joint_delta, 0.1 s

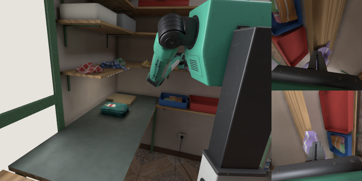R joints 55 51 -68 124 11 -87 -6, 628 -269 1232, 82 -23 -52, -49 19 -85, 3. L joints 47 1 -38 77 31 -53 -88, 788 -86 1219, 66 -56 -50, 41 -29 86, 4. Torso joints 895. Base. Camera -604 405 1387, 96 -3 -28, -1 -100 5

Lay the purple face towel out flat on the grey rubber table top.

R500500500500500500500501 L500500500500500499500497 B500500500
